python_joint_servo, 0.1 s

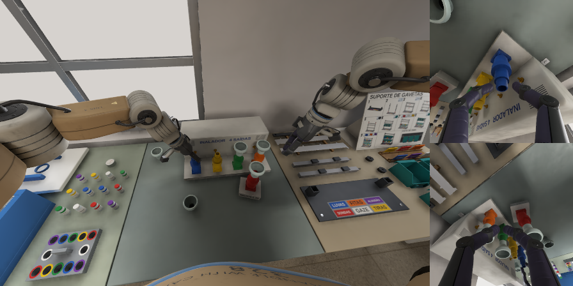R joints 123 49 -121 108 -65 17 5, 412 -308 221, 13 18 -98, -81 59 0, 5, tips 0 -11 146, 0 10 147. L joints 90 8 -99 75 -59 -5 15, 494 32 133, 25 -29 -92, 78 63 1, 33, tips 0 28 146, 0 -22 144. Torso joints 558. Base. Head -7 45. Camera 100 -12 609, 69 -8 -72, -12 -99 0
right.servo_j([2.138, 0.859, -2.116, 1.882, -1.131, 0.291, 0.081])
right.gripper.move(0.005)
right.move_thumb(0.000, -0.011, 0.146)
right.move_index(0.000, 0.010, 0.147)
left.servo_j([1.578, 0.144, -1.727, 1.310, -1.038, -0.084, 0.264])
left.gripper.move(0.033)
left.move_thumb(0.000, 0.028, 0.146)
left.move_index(0.000, -0.022, 0.144)
torso.move(0.558)
base.move(0.000, 0.000, 0.000)
head.move(-0.122, 0.794)

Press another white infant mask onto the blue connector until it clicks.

right.gripper.move(0.004)
right.move_index(0.000, 0.010, 0.146)
left.servo_j([1.617, 0.165, -1.704, 1.332, -1.073, -0.068, 0.278])
left.gripper.move(0.070)
left.move_thumb(0.000, 0.044, 0.146)
left.move_index(0.000, -0.043, 0.146)
